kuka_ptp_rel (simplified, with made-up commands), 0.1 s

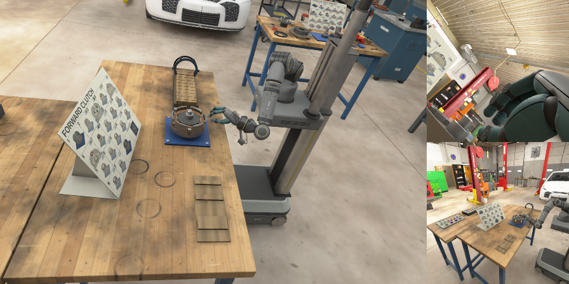R joints -49 59 16 84 -107 102 139, 479 317 992, 76 -40 -51, 47 -22 86, 11, tips 13 27 105, 20 50 105, 5 51 105. Torso joints 587. Base. Camera 687 1273 1660, -19 -75 -63, -98 10 17

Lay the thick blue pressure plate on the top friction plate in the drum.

PTP_REL {A1 2.81, A2 -4.33, A3 1.64, A4 1.54, A5 2.51, A6 -3.21, A7 -2.09}
GRIP(11.6)
